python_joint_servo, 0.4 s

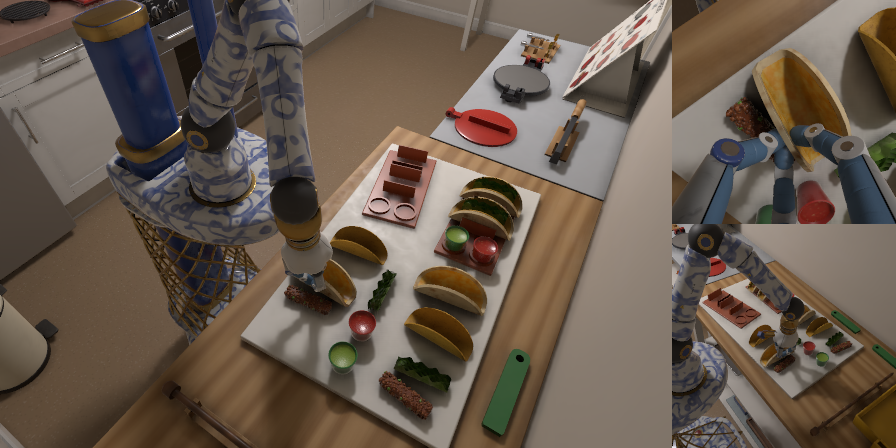R joints -18 25 -49 121 34 51 -82, 408 -112 69, 0 14 -99, 86 51 7, 2, tips 0 -6 147, 12 8 147, -6 4 146. Torso joints 529. Base. Camera 715 -507 785, -36 56 -74, 84 55 1
arm.servo_j([-0.321, 0.435, -0.848, 2.114, 0.585, 0.891, -1.435])
arm.gripper.move(0.002)
arm.move_thumb(0.000, -0.006, 0.147)
arm.move_index(0.012, 0.008, 0.147)
arm.move_middle(-0.006, 0.004, 0.146)
torso.move(0.529)
base.move(0.000, 0.000, 0.000)

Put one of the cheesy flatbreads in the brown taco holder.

arm.servo_j([-0.505, 0.253, -0.917, 2.068, 0.397, 1.023, -1.193])
arm.gripper.move(0.000)
arm.move_thumb(0.000, 0.002, 0.143)
arm.move_index(0.001, 0.000, 0.141)
arm.move_middle(0.002, -0.001, 0.141)
